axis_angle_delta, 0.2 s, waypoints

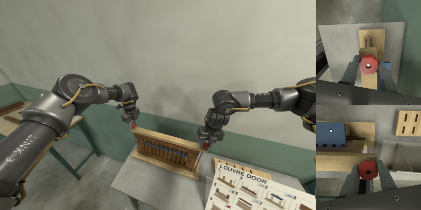R 465 -309 324, 0 0 -100, -18 -98 0, 33. L 660 103 325, 0 0 -100, 76 -65 0, 33. Base. Camera 138 -10 837, 82 -9 -56, -11 -99 0

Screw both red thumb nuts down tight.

right position: 0.0 0.0 0.0; rotation: -0.05 0.15 0.99 0.1; gripper: 4.6
left position: 0.1 0.1 0.0; gripper: 4.6
base: 0.0 0.0 0.0
